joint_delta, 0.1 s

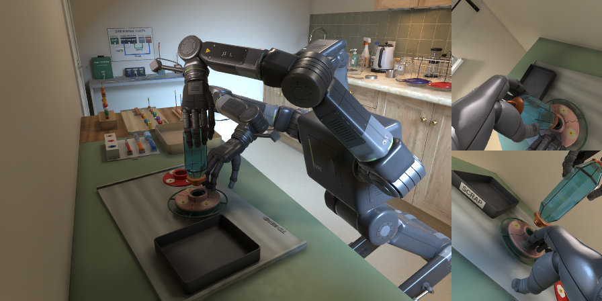R joints 123 37 -90 135 -127 75 -98, 465 -23 898, 27 13 -95, 87 40 30, 65, tips 15 6 124, 21 83 126, 4 88 125, -12 89 122, -28 91 109. L joints 154 -11 -122 50 118 -116 115, 549 17 1066, 0 1 -100, -26 -97 -1, 52, tips 16 -15 124, 21 -82 125, 3 -81 126, -13 -75 122, -28 -77 109. Torso joints 120. Base. Camera 713 766 1332, -29 -88 -37, -95 32 -2

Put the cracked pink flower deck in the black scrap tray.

R543483512453595502467499t500500500i500500500m500500500r500499500l500500500 L508559538561454519466485t501477496i499515498m501508499r500500500l500500500 T502 B500500500
